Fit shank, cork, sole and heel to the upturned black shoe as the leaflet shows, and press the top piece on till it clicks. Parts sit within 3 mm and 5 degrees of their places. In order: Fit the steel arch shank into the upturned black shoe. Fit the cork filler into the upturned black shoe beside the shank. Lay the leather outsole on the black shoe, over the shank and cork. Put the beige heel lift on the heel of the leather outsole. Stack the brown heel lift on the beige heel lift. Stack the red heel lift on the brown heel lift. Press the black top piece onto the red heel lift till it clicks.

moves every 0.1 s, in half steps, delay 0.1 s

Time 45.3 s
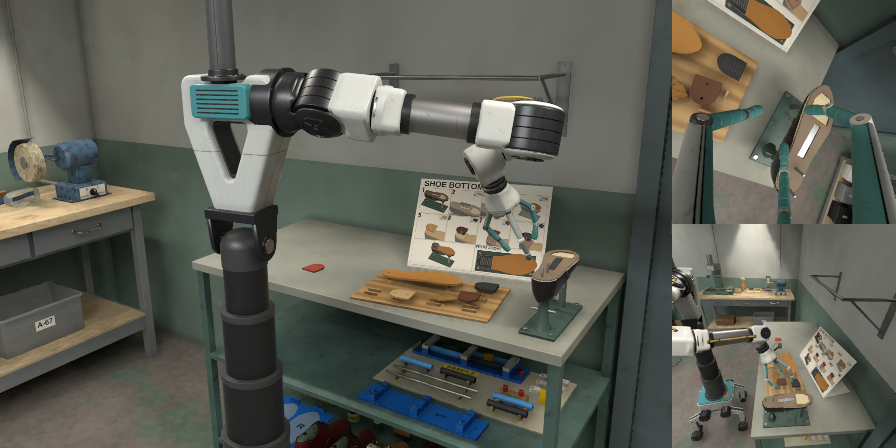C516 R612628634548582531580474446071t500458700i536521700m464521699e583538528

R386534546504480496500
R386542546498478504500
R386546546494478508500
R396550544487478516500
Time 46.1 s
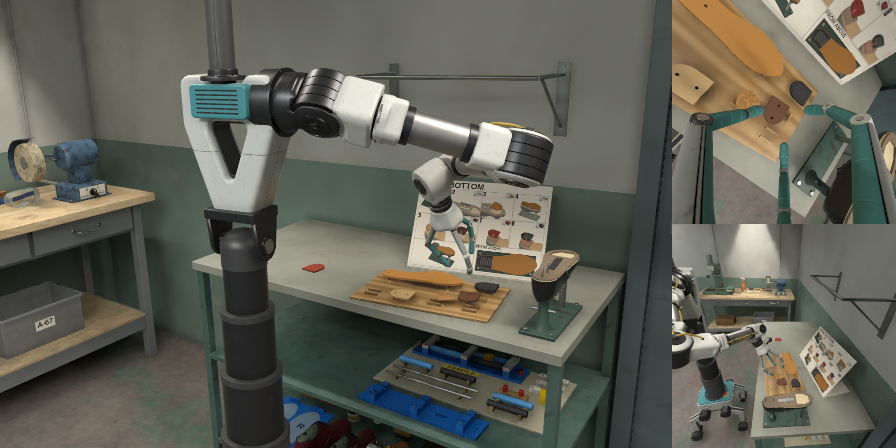C516 R576644649530589533593481467071t500458700i536521700m464521699e583554547

R447558526475490521500
R463550515483494513500
R478538507
R490522502
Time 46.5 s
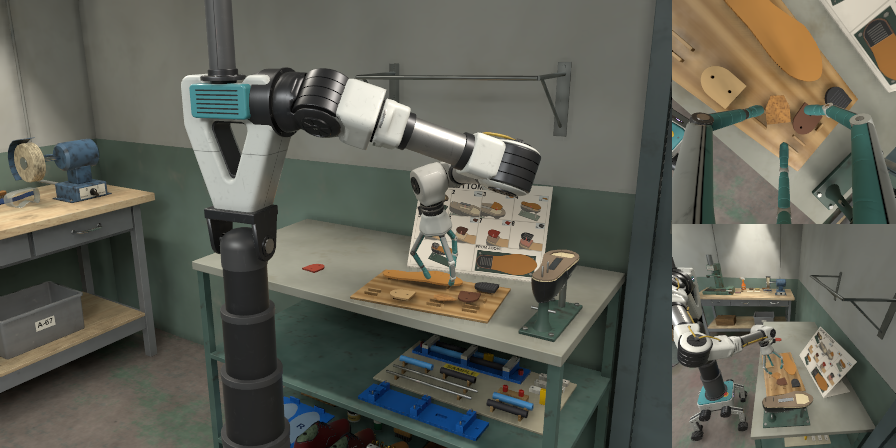C516 R567654653518596521596488475071t500458700i536521700m464521699e581560556

hold
hold
hold
R502506504492500506500t500503500i497498500m502499500
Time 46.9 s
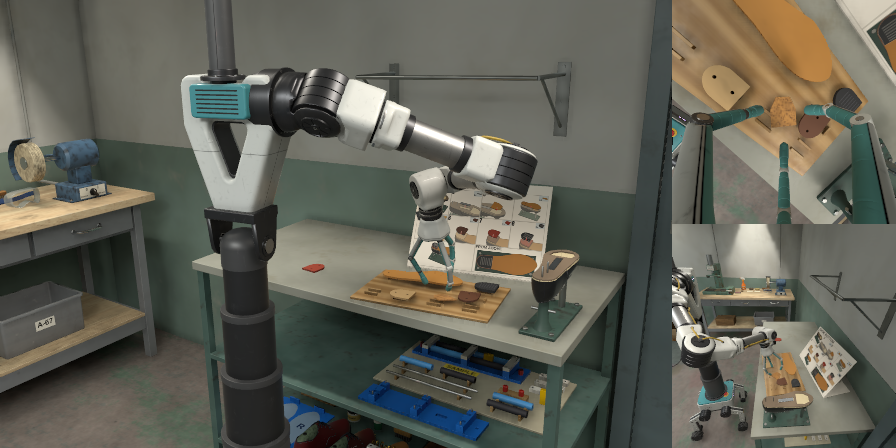C516 R567656653517596521596488475071t500458700i536521700m464521699e581561556

R506512508481500513500m503498500
R509518514471500519500t500507499i491495498m509495499
R511518516465500525500t500501500i499500500m501500500
R509520516463500527500t500501500i501500500m500500501
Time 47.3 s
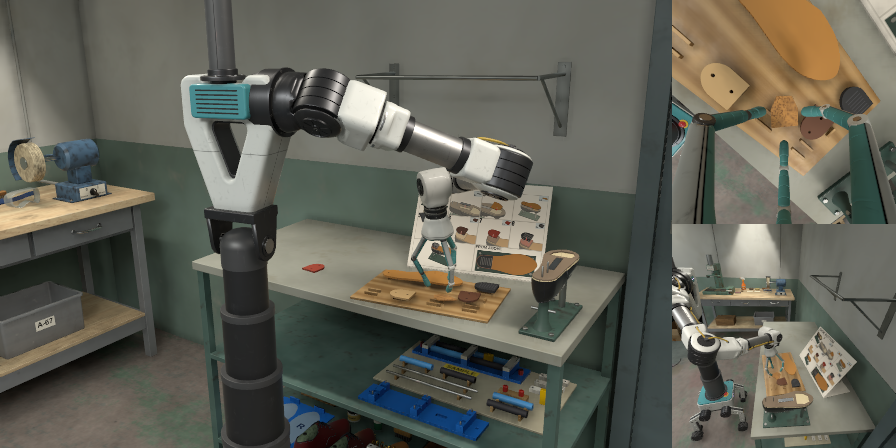C516 R568660654508599507597494476058t500464699i530517699m470518699e579563565

R509522516463502527500t500499501m497501501
R507528516469502523500
R507534514475500517500
R504532508486500509500
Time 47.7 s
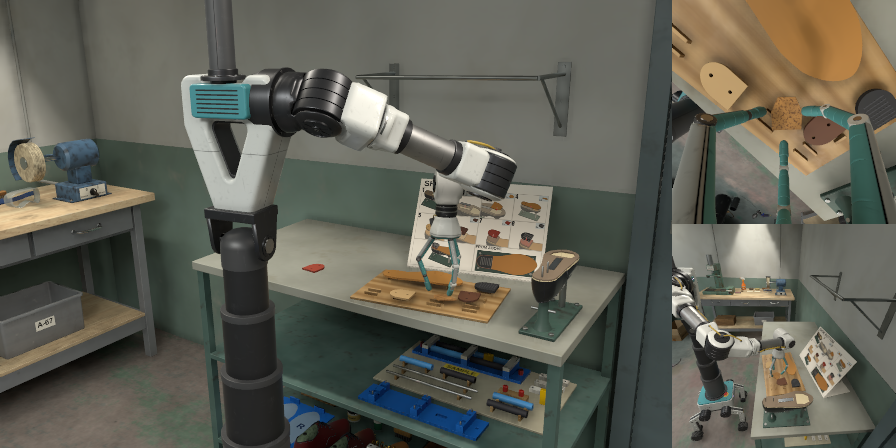C516 R569665655494599487597503476063t500463700i533518699m467519700e575567579

R502526504
R500514500
R498506500500500500500
hold
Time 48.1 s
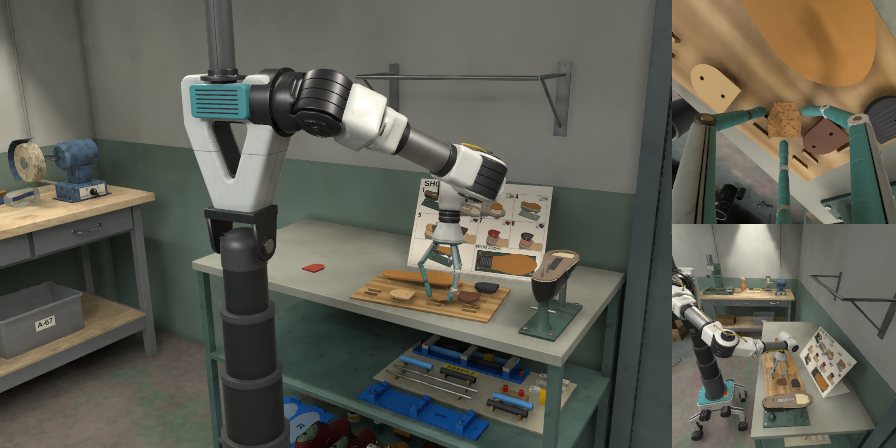C516 R569668656492598484597504476062t500463700i532518699m467519700e573569582

Rt500504499i498499500m503499499
Rt500506500i496498501m505497500
Rt500506500
Rt500505500i496498500m504498500
Rt500506500i495497500m505498500
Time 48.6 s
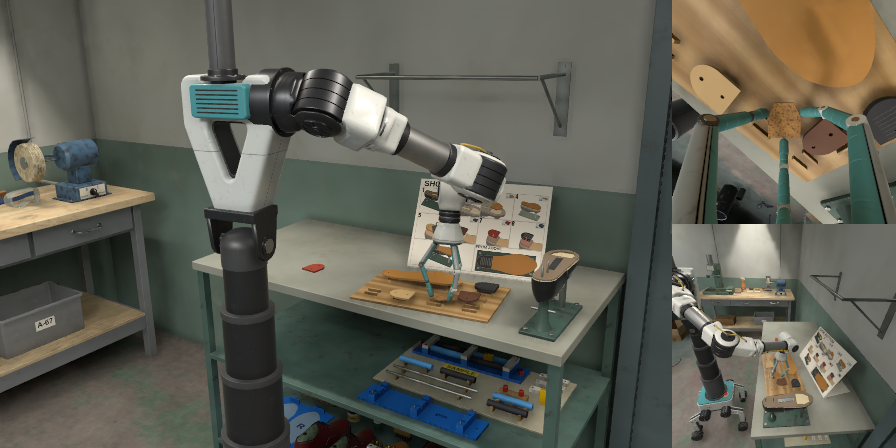C516 R569668656492598484597504476053t500469700i529517700m471516700e573569582

Rt500501500m501500500
Rt500503499i497498499m503498499
Rt500507498i491495498m509494498
Rt500508498
Rm509495498
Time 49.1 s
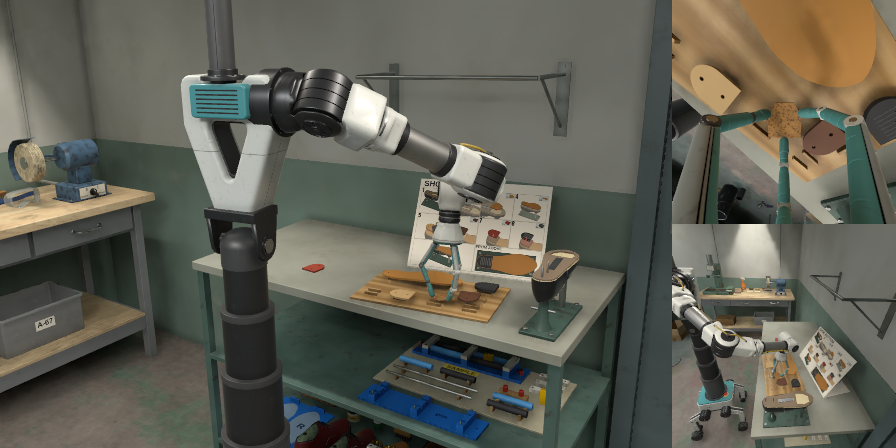C516 R569668656492598484597504476044t500473699i525515699m475514699e573569582

R496500498t500506499i492495498m509495498
R496494498t500507498i490494497m510494497
R496486498t500508498i488493497m512493497
R498474498t500509498i487493497m513492497
R498466500t500511498i486492496m515492496
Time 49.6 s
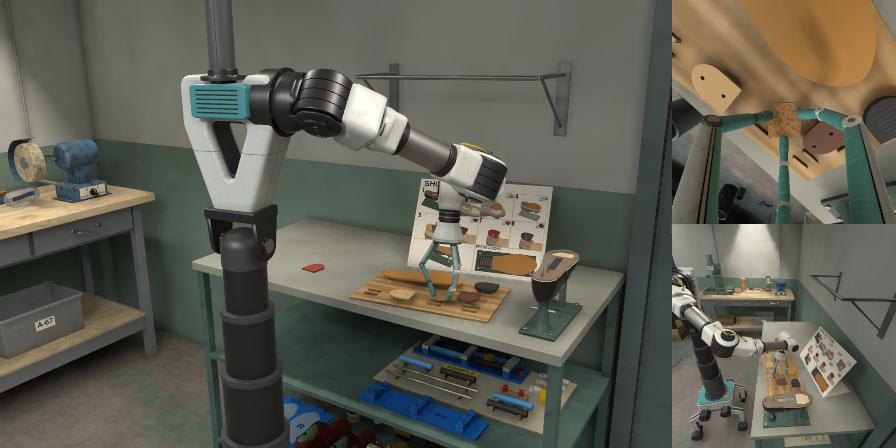C516 R569667656492598484597504476042t500475698i525514699m476514699e573568582

R498472500
hold
hold
hold
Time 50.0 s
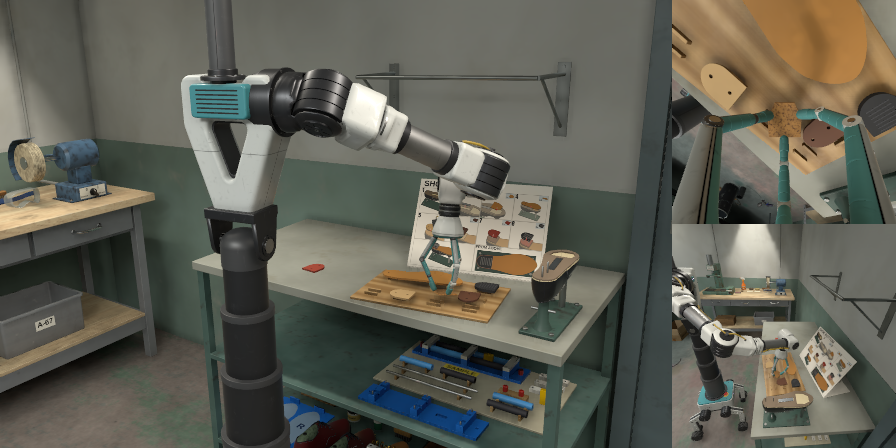C516 R569663656492598484597504476042t500475699i525514699m476514699e574567581

hold
R498482498502500498500
R500466498504502496500
R506448494514504489500
R512438488525508481500
